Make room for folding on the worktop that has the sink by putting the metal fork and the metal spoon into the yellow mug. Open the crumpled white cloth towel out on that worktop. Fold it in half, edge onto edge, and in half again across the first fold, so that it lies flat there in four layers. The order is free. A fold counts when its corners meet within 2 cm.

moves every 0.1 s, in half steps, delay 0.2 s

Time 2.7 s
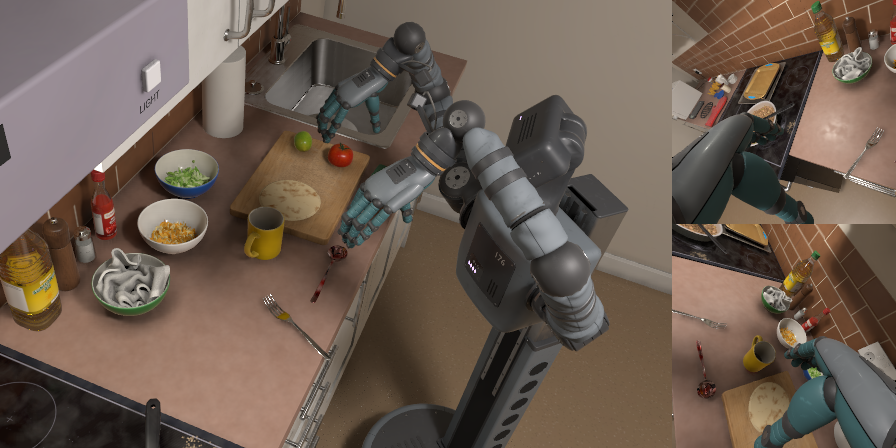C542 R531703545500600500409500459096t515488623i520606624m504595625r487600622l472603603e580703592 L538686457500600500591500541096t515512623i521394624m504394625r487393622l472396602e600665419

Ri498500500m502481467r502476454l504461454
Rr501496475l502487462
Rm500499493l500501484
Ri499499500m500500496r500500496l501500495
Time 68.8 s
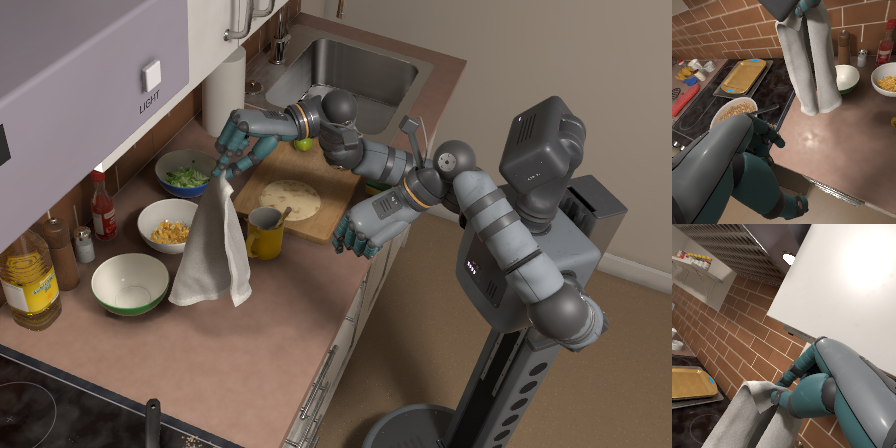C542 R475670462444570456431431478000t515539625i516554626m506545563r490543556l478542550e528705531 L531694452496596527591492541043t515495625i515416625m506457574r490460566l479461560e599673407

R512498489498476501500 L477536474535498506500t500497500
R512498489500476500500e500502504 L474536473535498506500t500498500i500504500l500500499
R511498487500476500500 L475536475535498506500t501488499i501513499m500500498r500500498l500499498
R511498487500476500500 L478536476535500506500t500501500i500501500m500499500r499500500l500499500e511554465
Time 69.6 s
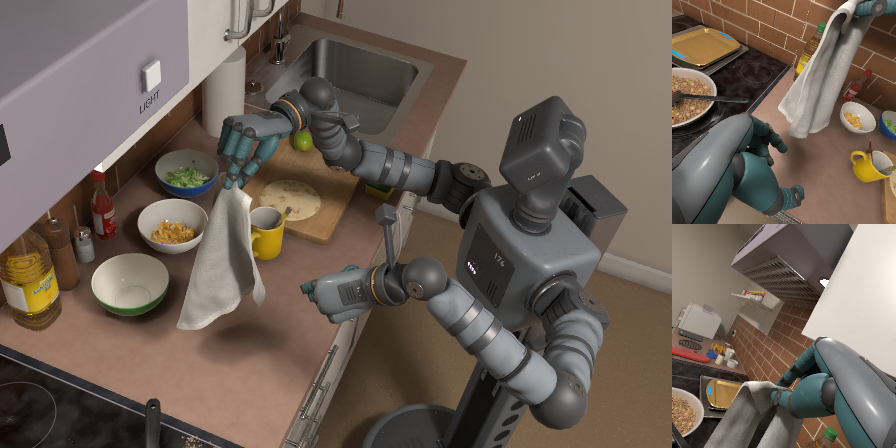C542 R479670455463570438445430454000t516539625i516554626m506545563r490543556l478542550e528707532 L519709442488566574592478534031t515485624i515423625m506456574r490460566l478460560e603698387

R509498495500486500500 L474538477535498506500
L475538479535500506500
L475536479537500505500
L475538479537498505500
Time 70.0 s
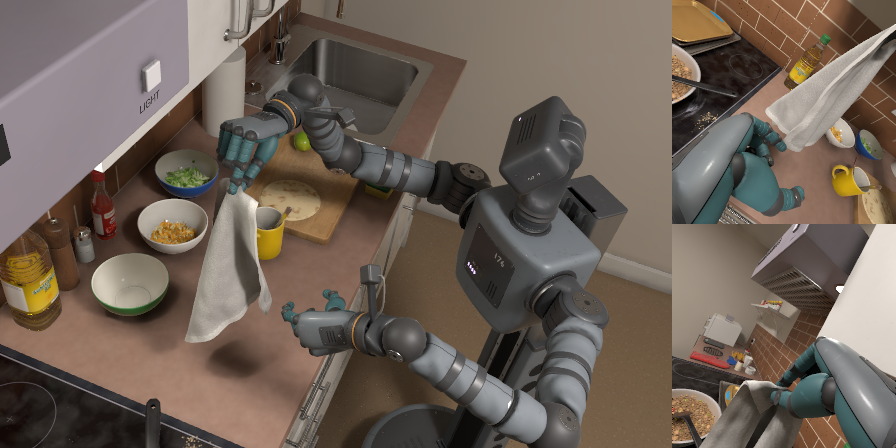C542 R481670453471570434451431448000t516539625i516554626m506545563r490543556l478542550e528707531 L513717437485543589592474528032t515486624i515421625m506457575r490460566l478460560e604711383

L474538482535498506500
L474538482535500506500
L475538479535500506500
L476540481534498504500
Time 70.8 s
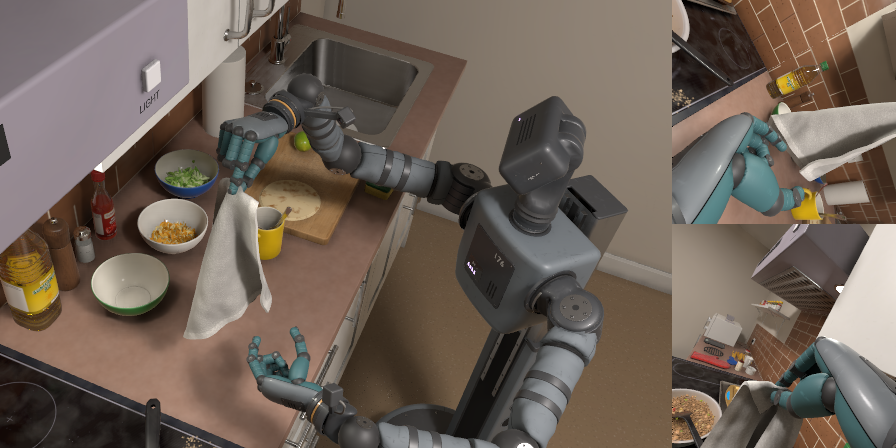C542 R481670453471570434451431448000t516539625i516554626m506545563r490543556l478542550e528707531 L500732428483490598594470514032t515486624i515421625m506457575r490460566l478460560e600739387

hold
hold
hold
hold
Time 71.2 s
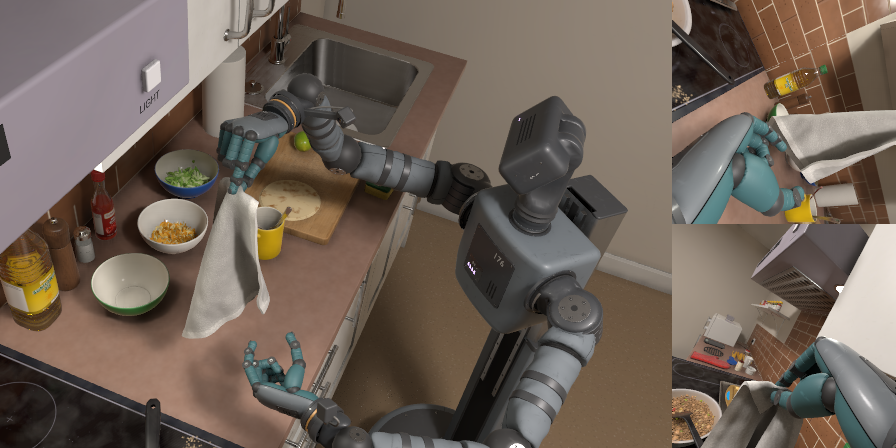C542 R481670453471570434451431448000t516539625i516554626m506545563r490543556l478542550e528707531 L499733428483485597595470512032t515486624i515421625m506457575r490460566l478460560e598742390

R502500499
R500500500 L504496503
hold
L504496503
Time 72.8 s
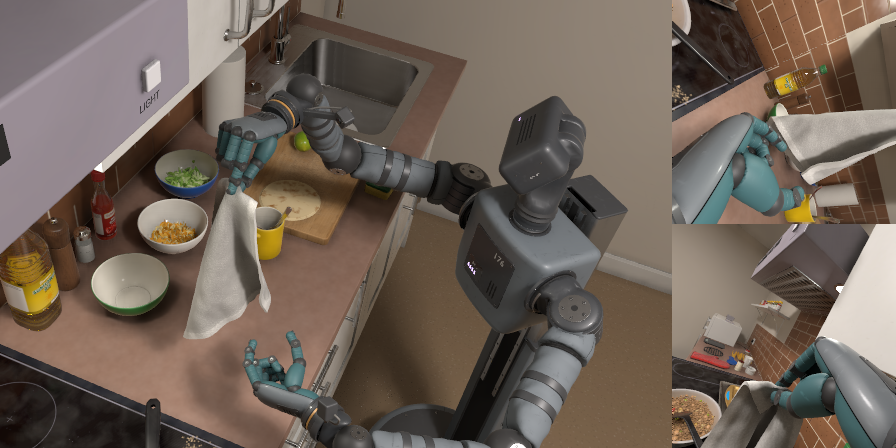C542 R480670453471570434451431448000t516539625i516554626m506545563r490543556l478542550e528707530 L500733428483486597595470512032t515486624i515421625m506457575r490460566l478460560e598742389

hold
hold
hold
hold
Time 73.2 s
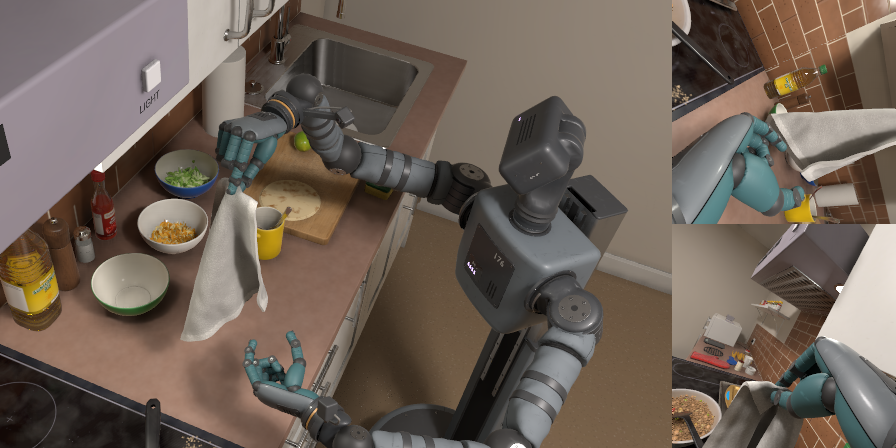C542 R480670453471570434451431448000t516539625i516554626m506545563r490543556l478542550e528707530 L500733428483486597595470512032t515486624i515421625m506457575r490460566l478460560e598742389

hold
hold
hold
hold
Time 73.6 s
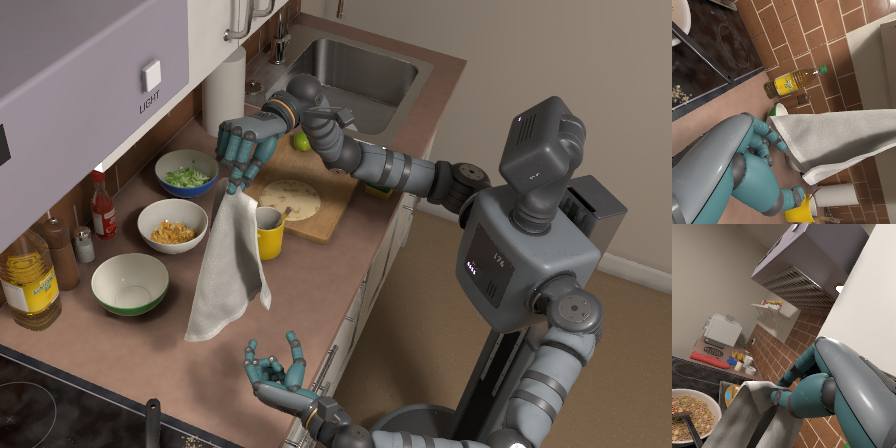C542 R480670453471570434451431448000t516539625i516554626m506545563r490543556l478542550e528707530 L500733428483486597595470512032t515486624i515421625m506457575r490460566l478460560e598742389

hold
hold
hold
hold
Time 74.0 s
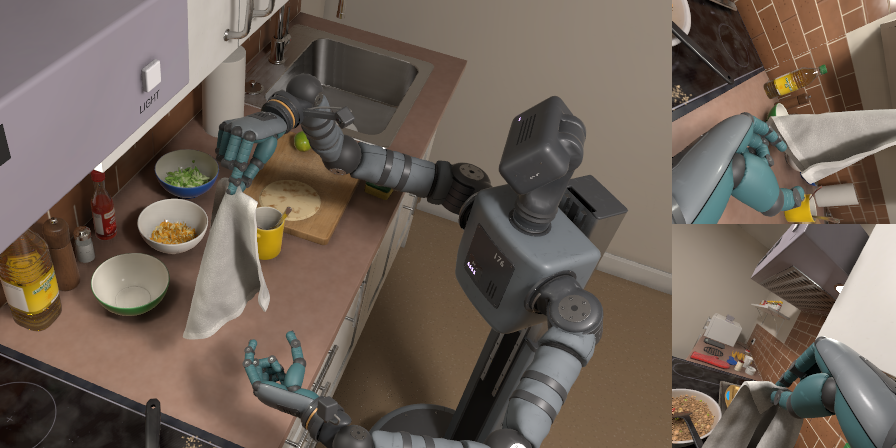C542 R480670453471570434451431448000t516539625i516554626m506545563r490543556l478542550e528707530 L500733428483486597595470512032t515486624i515421625m506457575r490460566l478460560e598742389

hold
hold
hold
L496496518t500497500i500501500
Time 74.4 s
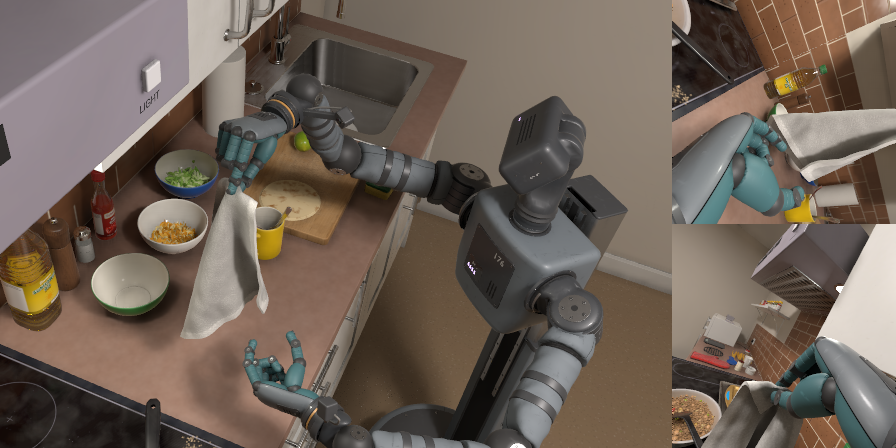C542 R480670453471570434451431448000t516539625i516554626m506545563r490543556l478542550e528707530 L500733428483486597595470512032t515486624i515421625m506457575r490460566l478460560e598742389

L490492537t500493500i500505500
L488492550
L487492552i500504500
L491492550t500497500i500503500m500500499
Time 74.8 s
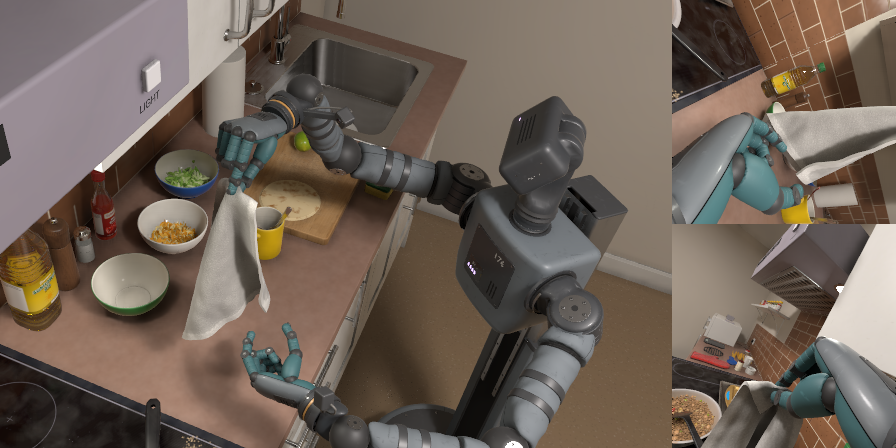C542 R480670453471570434451431448000t516539625i516554626m506545563r490543556l478542550e528707530 L498732433483485597595470512026t515482625i515424625m506457575r490460566l478460560e597742390

L495492546t501489498i501511498m500500497r500500498l501500498
L495492541t500498500i500502500m500500499r500501500l501501500
L497492536t499502500i499499500m500500501r500500501
L500496521r500500501
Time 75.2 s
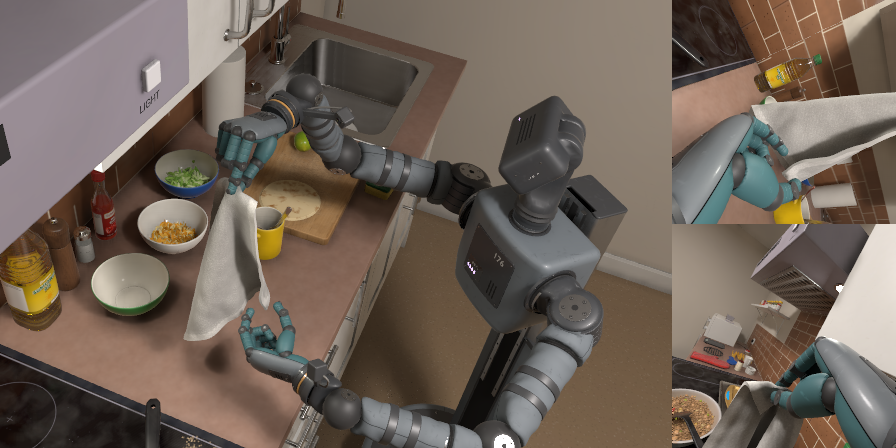C542 R480670453471570434451431448000t516539625i516554626m506545563r490543556l478542550e528707530 L495730444483485597595470512015t516474624i516431624m506457573r490460565l479460559e594742393

hold
R504500500
hold
hold
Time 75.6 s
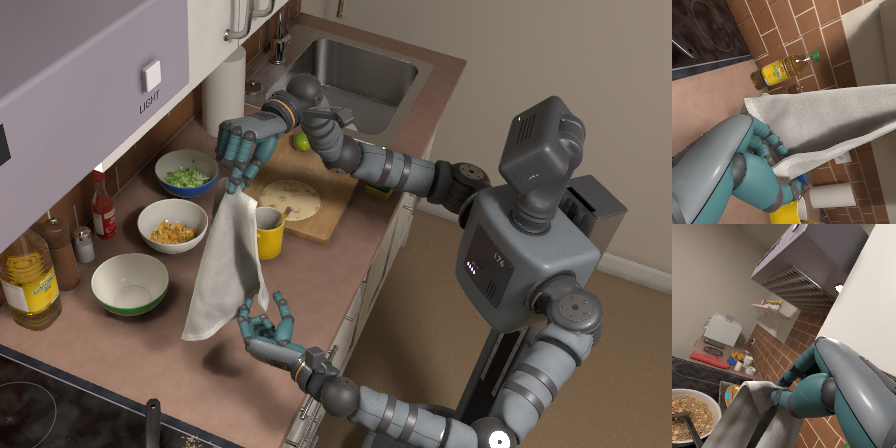C542 R480670453471570434451431448000t516539625i516554626m506545563r490543556l478542550e528707530 L494730447483486597595470512021t515478624i515428625m506457574r490460566l479461560e592741394

hold
hold
L504500498
hold
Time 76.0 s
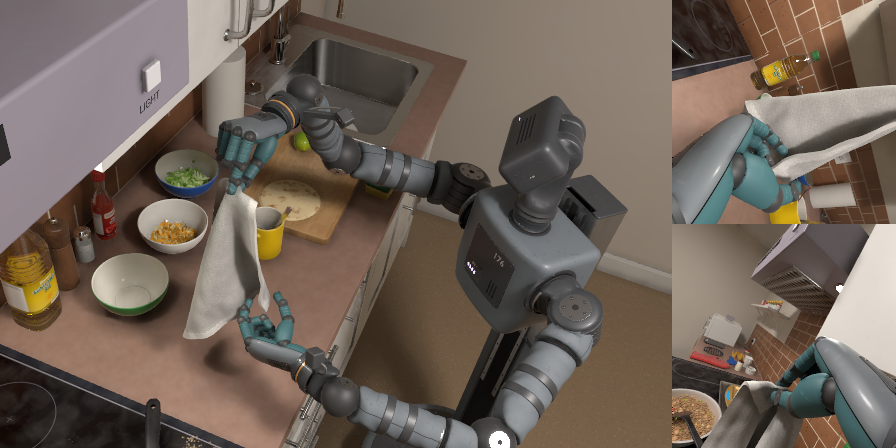C542 R480670453471570434451431448000t516539625i516554626m506545563r490543556l478542550e528707530 L494730447483486597595470512021t515478624i515428625m506457574r490460566l479461560e592741394

hold
hold
Lt500498500
Lt500494500i500504500
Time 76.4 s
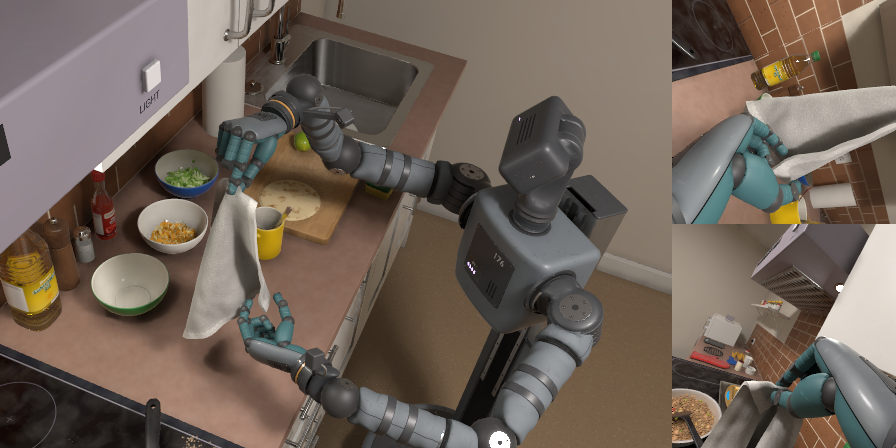C542 R480670453471570434451431448000t516539625i516554626m506545563r490543556l478542550e528707530 L494730447483486597595470512021t515478624i515428625m506457574r490460566l479461560e592742394

hold
Lt500495500
Lt500496500i500504500
Lt500496500i500504500
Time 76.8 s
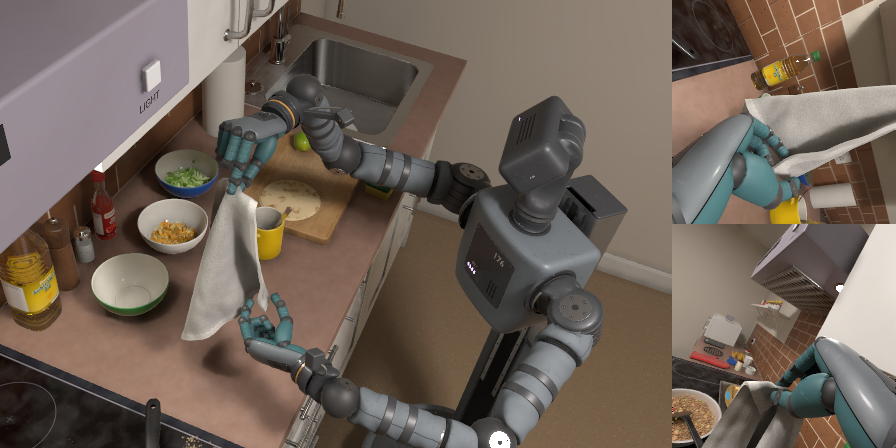C542 R480670453471570434451431448000t516539625i516554626m506545563r490543556l478542550e528707530 L494730447483486597595470512015t515473624i515431625m506457574r490460566l479461560e592742394

Lt500496500
Lt500496500i500504500
Lt500496500i500504500
Lt500496500i500504500
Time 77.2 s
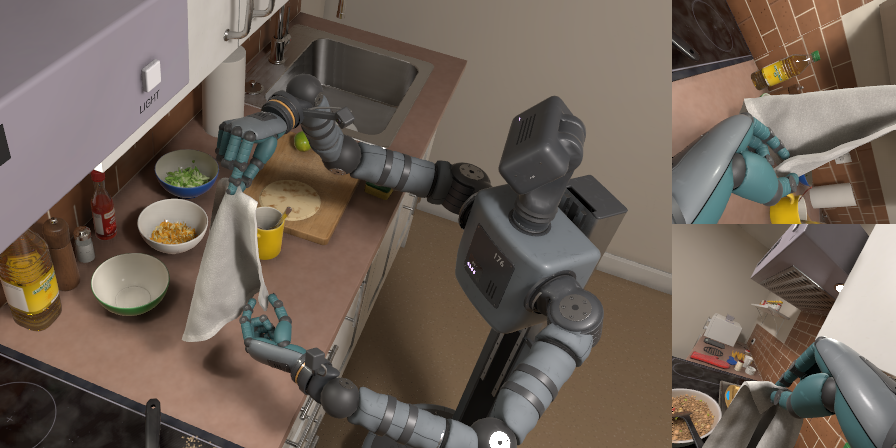C542 R480670453471570434451431448000t516539625i516554626m506545563r490543556l478542550e528707530 L494730447483486597595470512008t515469624i515434625m506457574r490460566l479461560e592742394

Lt500496500i500504500
Lt500496500i500504500
Lt500496500i501504500
Lt500496500i501505500
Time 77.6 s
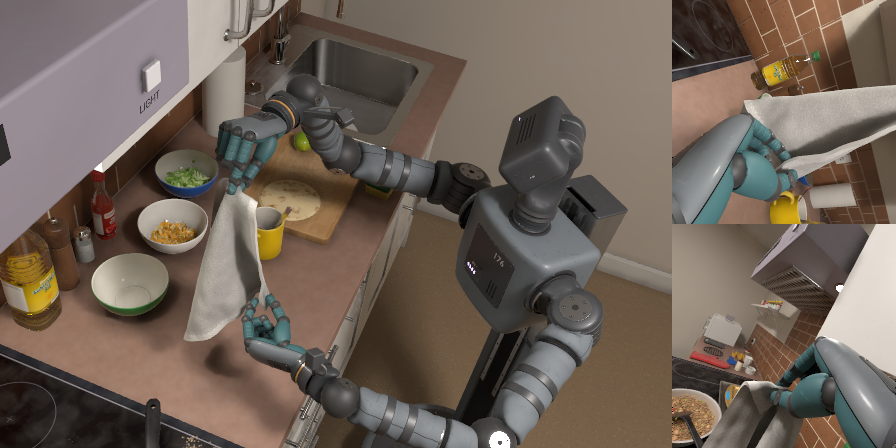C542 R480670453471570434451431448000t516539625i516554626m506545563r490543556l478542550e528707530 L494730447483486597595470512001t515464624i515439625m506457574r490460566l479461560e592742394

Lt500496500i501504500
Lt500496500i500505500
Lt499494500i500505500
Lt499493499i500506499
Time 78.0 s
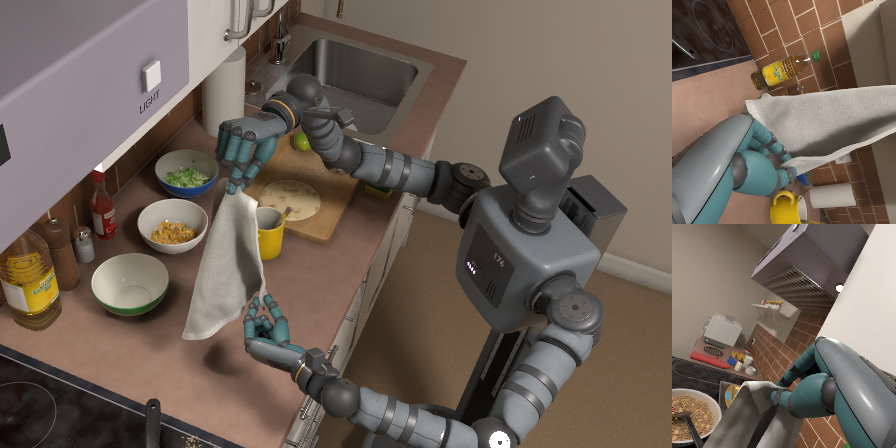C542 R480670453471570434451431448000t516539625i516554626m506545563r490543556l478542550e528707530 L494730447483486597595470512000t515461625i516443626m506457574r490460566l479461560e592742394

Lt500492499i501508499
Lt500494498i501506498
Lt501488496i502513496m500500498r500500499l500499499
Lt501480493i503519493m500500497r500500497l500500497
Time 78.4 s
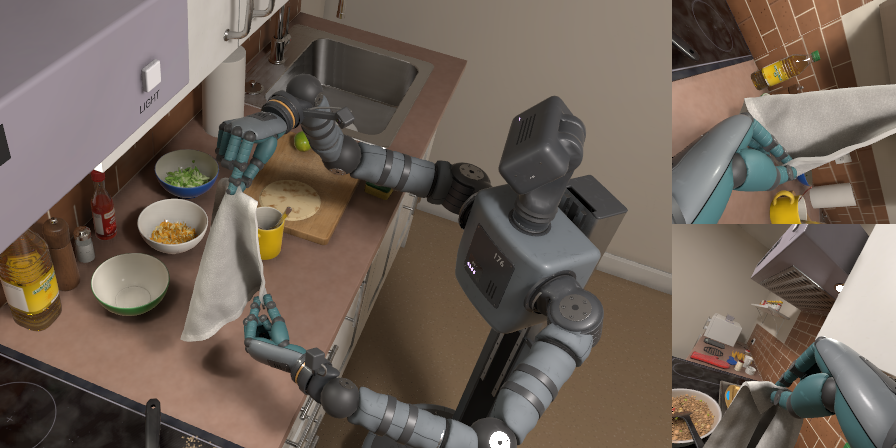C542 R480670453471570434451431448000t516539625i516554626m506545563r490543556l478542550e528707530 L494730447483486597595470512000t515461626i516444627m506457574r490460566l479461560e592742394

Lt502475491i504521492m500500497l501500497
Lm500500497r500500497l501500497
Lm500500497r500500497l501499497
Lm500500497r500500497
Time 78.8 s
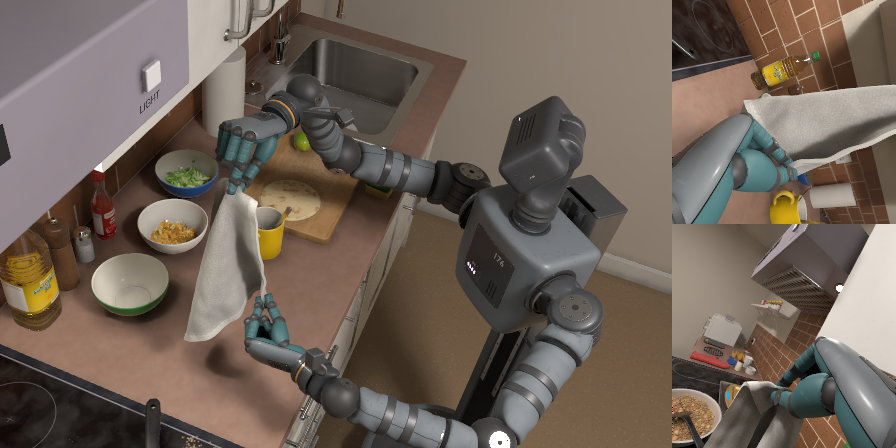C542 R480670453471570434451431448000t516539625i516554626m506545563r490543556l478542550e528707530 L494730447483486597595470512000t515462626i516447626m506457571r490460563l479461557e592742394

Lm500500497r500500497l500500498
Lm500500497r500500497l500500498
Lm500500497l500500498
Lm500500497r500499498l500499498
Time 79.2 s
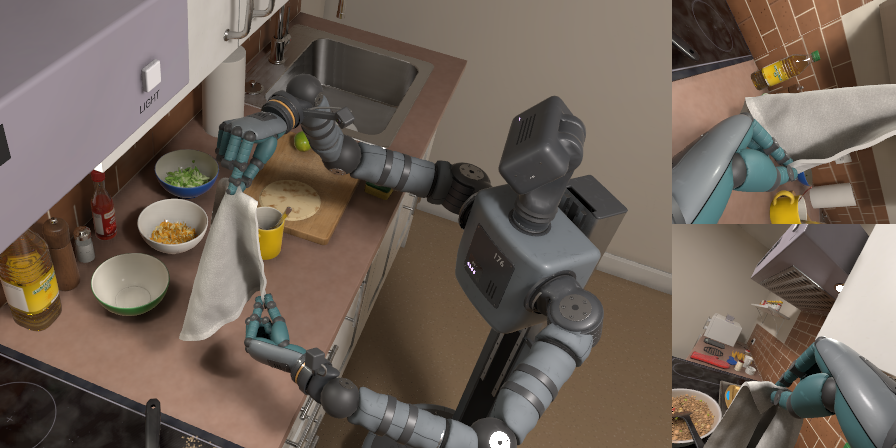C542 R480670453471570434451431448000t516539625i516554626m506545563r490543556l478542550e528707530 L494730447483486597595470512000t515462626i516447626m506457568r490460560l479460554e592742394

Lm500500497
Lm500499498r500499499l500499499
Lr499499499l500499499
Lm500499499
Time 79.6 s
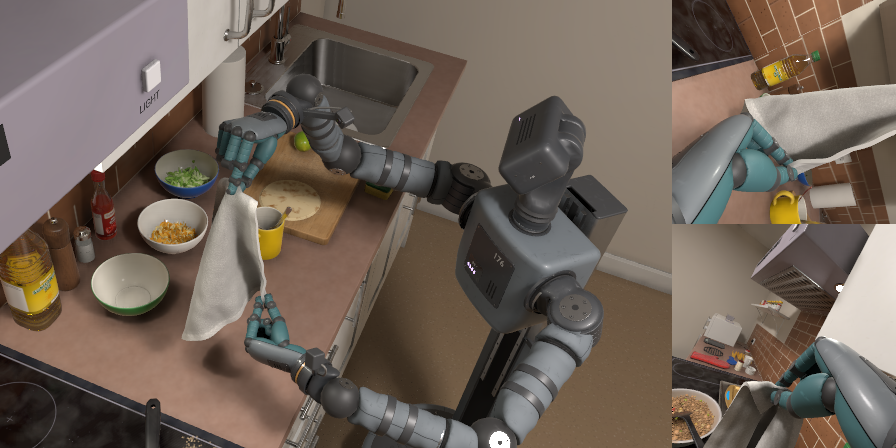C542 R480670453471570434451431448000t516539625i516554626m506545563r490543556l478542550e528707530 L494730447483486597595470512000t515462626i516447626m506456564r491460558l479459552e592742394

Lr499499499l500499499
Lr500499499
hold
Lr500498499
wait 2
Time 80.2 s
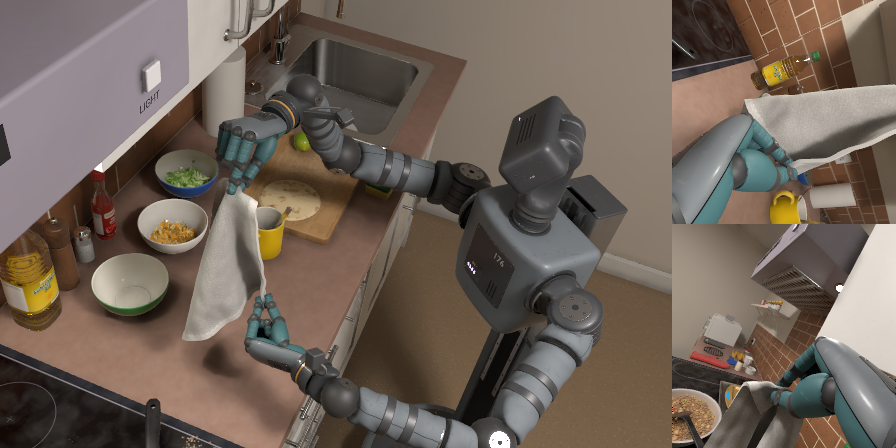C542 R480670453471570434451431448000t516539625i516554626m506545563r490543556l478542550e528707530 L494730447483486597595470512000t515462626i516447626m506455563r490458556l478458551e592742394

hold
hold
R508500507498502496500 L503490489494498506500
R513504516494504494500 L505480475487498509500e500480491
R517506527492506489500 L504470461482498512500
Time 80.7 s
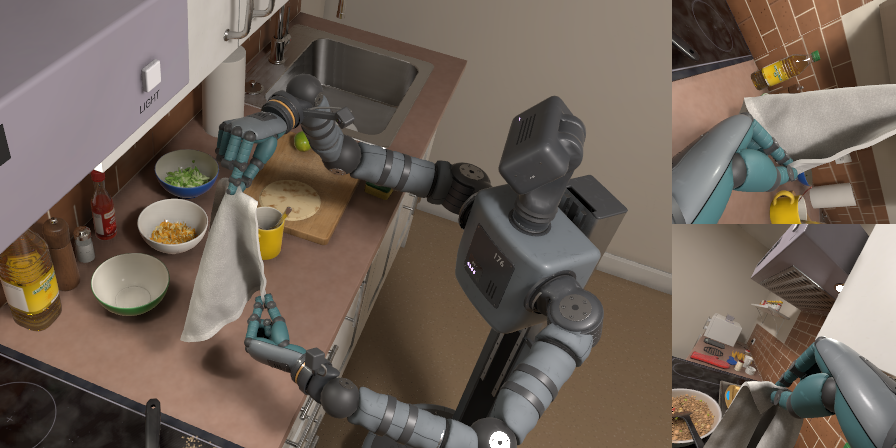C542 R480670453471570434451431448000t516539625i516554626m506545563r490543556l478542550e528707530 L494730447483486597595470512000t515462626i516447626m506455563r490457556l478458551e592742394

R522508536491508484500 L505462450475496516500
R525508539491508484500 L503458446471496518500
R524510537491508482500 L503456446471496518500
R522512533491508482500 L501452452469496519500
